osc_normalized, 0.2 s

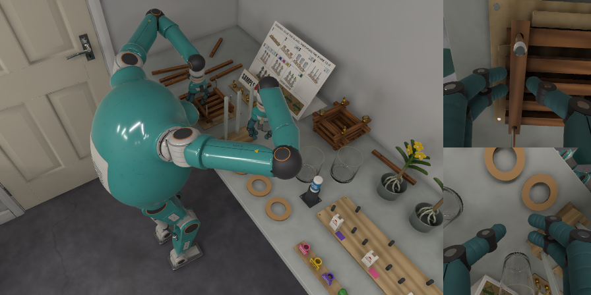R 351 -234 205, -1 -1 -100, -70 71 0, 25, tips 0 -22 146, 12 21 147, -12 20 146. L 307 177 58, -1 1 -100, 100 0 -1, 22, tips 0 19 144, 12 -20 146, -12 -18 146. Base. Camera -240 -866 1178, 34 53 -78, 84 -54 1

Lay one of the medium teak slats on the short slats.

[0.000, 0.000, 0.000, 0.000, 0.000, 0.000, 0.60, 0.000, 0.000, 0.000, 0.000, 0.000, 0.000, 0.000, 0.000, 0.000, -0.003, -0.002, 0.188, 0.001, -0.011, -0.001, 0.62, 0.000, 0.006, 0.006, 0.000, 0.000, 0.000, 0.000, -0.003, 0.006, 0.000, 0.000, 0.000]
